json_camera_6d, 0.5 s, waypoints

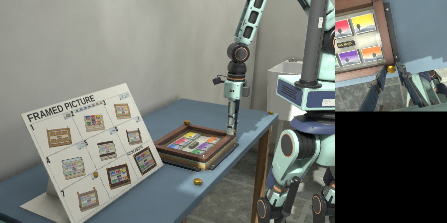R 241 61 1377, -2 96 29, 44 -25 86, 32. Base. Camera 516, 2 -96 -29
{"arm": {"position": [0.241, 0.061, 1.377], "rotation": [-0.899, -0.146, 0.412, 0.437, -0.254, 0.863], "gripper": 0.032}, "base": [0.000, 0.000, 0.000]}

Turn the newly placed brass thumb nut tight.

{"arm": {"position": [0.241, 0.061, 1.377], "rotation": [-0.782, 0.160, -0.602, -0.623, -0.235, 0.747], "gripper": 0.032}, "base": [0.000, 0.000, 0.000]}
